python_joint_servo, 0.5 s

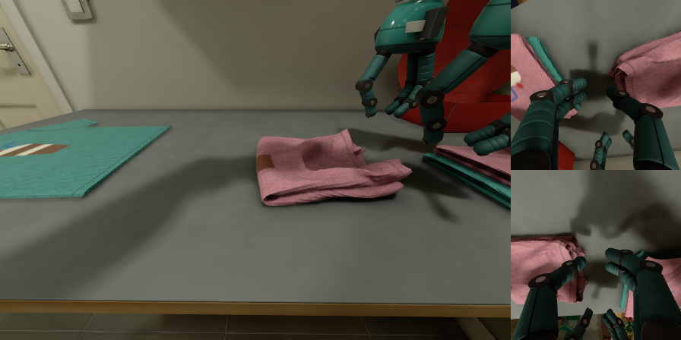R joints 97 69 -67 99 -90 93 -40, 526 -244 93, 0 -5 -100, 4 -100 5, 28, tips 0 -23 145, 12 22 146, -12 22 147. L joints 127 0 -82 69 -87 80 164, 388 -248 90, 14 -5 -99, 36 93 0, 27, tips 0 23 145, 12 -21 147, -12 -22 147. Torso joints 410. Base. Head 0 31. Camera 189 0 161, 85 0 -52, 0 -100 0
right.servo_j([1.700, 1.200, -1.163, 1.727, -1.563, 1.616, -0.693])
right.gripper.move(0.028)
right.move_thumb(0.000, -0.023, 0.145)
right.move_index(0.012, 0.022, 0.146)
right.move_middle(-0.012, 0.022, 0.147)
left.servo_j([2.216, -0.001, -1.432, 1.197, -1.526, 1.398, 2.870])
left.gripper.move(0.027)
left.move_thumb(0.000, 0.023, 0.145)
left.move_index(0.012, -0.021, 0.147)
left.move_middle(-0.012, -0.022, 0.147)
torso.move(0.410)
base.move(0.000, 0.000, 0.000)
head.move(0.000, 0.549)

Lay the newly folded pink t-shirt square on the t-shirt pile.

right.servo_j([1.767, 1.135, -1.137, 1.710, -1.521, 1.669, -0.631])
right.move_index(0.012, 0.021, 0.146)
right.move_middle(-0.012, 0.023, 0.147)
left.servo_j([2.245, 0.121, -1.405, 1.352, -1.491, 1.454, 2.913])
left.gripper.move(0.028)
left.move_thumb(0.000, 0.023, 0.146)
left.move_index(0.012, -0.022, 0.147)
head.move(-0.002, 0.548)
